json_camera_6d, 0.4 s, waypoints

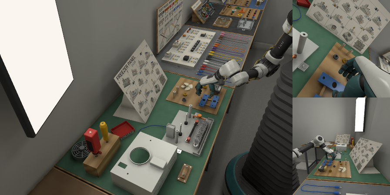R 327 -15 1354, 3 77 64, -89 -27 36, 44, tips 15 17 124, 21 76 125, 4 76 125, -13 77 122, -27 79 109. Base. Camera 927, -3 -76 -64
{"arm": {"position": [0.327, -0.015, 1.354], "rotation": [-0.451, 0.583, -0.676, -0.892, -0.270, 0.362], "gripper": 0.044, "thumb": [0.015, 0.017, 0.124], "index": [0.021, 0.076, 0.125], "middle": [0.004, 0.076, 0.125], "ring": [-0.013, 0.077, 0.122], "little": [-0.027, 0.079, 0.109]}, "base": [0.000, 0.000, 0.000]}

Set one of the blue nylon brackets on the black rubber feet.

{"arm": {"position": [0.327, 0.014, 1.378], "rotation": [-0.451, 0.583, -0.676, -0.892, -0.270, 0.362], "gripper": 0.044, "thumb": [0.015, 0.017, 0.124], "index": [0.021, 0.076, 0.125], "middle": [0.004, 0.076, 0.125], "ring": [-0.013, 0.077, 0.122], "little": [-0.027, 0.079, 0.109]}, "base": [0.000, 0.000, 0.000]}
